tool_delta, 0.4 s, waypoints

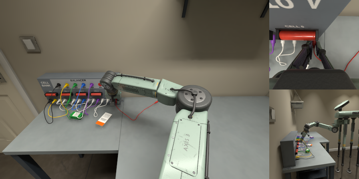R -123 462 593, -1 89 46, 100 0 3, 10. Base. Camera 518, 0 53 85, 100 0 0

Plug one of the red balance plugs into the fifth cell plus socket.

R510501503500503500490 B500499500
